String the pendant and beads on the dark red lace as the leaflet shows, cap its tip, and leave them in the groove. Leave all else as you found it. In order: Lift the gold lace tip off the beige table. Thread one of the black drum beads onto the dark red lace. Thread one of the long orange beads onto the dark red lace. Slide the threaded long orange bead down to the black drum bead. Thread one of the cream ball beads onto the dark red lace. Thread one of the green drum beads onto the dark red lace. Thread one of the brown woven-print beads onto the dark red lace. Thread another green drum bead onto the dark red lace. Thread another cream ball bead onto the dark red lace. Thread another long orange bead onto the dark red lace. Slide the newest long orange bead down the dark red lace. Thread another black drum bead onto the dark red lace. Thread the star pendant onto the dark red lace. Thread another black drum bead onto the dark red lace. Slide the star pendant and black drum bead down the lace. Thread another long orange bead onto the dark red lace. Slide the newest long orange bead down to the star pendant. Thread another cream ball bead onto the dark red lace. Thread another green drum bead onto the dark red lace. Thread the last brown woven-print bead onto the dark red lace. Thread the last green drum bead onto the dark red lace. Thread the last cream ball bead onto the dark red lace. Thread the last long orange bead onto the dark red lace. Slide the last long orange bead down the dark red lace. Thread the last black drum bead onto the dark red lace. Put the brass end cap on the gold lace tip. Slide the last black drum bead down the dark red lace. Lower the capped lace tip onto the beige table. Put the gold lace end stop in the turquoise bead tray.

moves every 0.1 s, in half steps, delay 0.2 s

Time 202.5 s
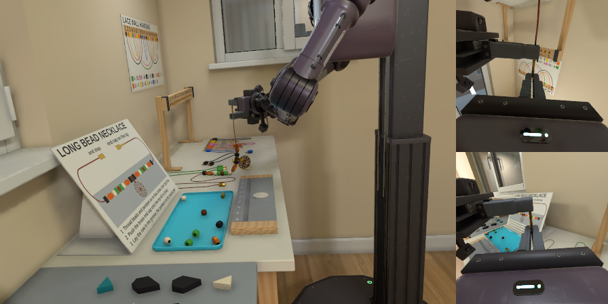C514 R500549581422500437437501578004e617505641 L501536583437500577423499437003e537520457

hold
L502498498500500500514
L507500491500500498500
L514500481498500496500
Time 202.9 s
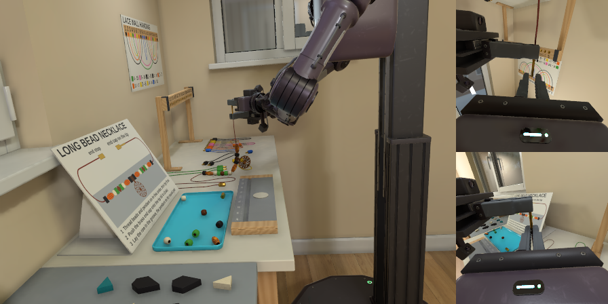C514 R500549581422500437437501578004e617505641 L501536583436500577423499436012e537520457

L520506462491498491500
L520514442487498487500e501480448
L500528420480498482500e495462426
L472542402476498478500e495444412
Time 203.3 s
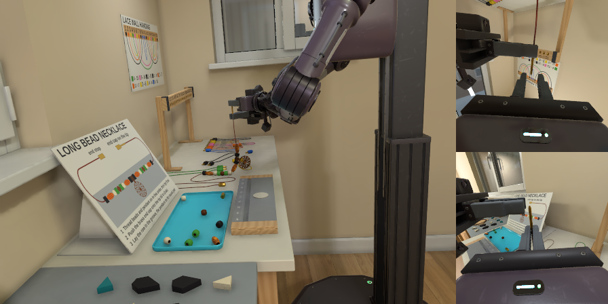C514 R500549581422500437437501578004e617505641 L503536579436505577423500436026e538519452

L458552394473498474500e499432408
L451556388473498472500e504424413
R504498500 L453556388473498472500e507424423
R510496499 L455554388471498473500e510428437
